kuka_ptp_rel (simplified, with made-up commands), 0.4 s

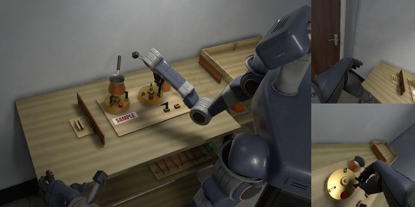R joints 14 38 -5 81 -38 -113 73, 492 -407 125, 1 -2 -100, -18 -98 2, 0, tips 15 39 124, 24 53 125, 6 54 125, -10 42 56, -22 41 51. L joints 43 32 -2 100 61 -89 10, 521 311 268, 31 -72 -62, -95 -24 -20, 96, tips 15 12 123, 21 -106 124, 4 -106 125, -13 -107 122, -28 -104 102. Torso joints 577. Base. Camera 160 736 1052, 21 -72 -67, -93 -35 8

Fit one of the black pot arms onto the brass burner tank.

R: PTP_REL {A1 -0.09, A2 -0.90, A3 0.13, A4 -0.53, A5 0.20, A6 1.14, A7 0.92}
